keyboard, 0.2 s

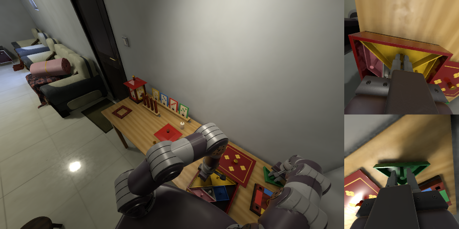R 664 853 262, 0 100 0, 51 0 -86, 28. L 196 827 254, 0 100 0, 65 0 76, 11. Base. Camera 894, 0 71 70, 100 0 0

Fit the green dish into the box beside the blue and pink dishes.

R> f1 x28 L> f12 s1 x11
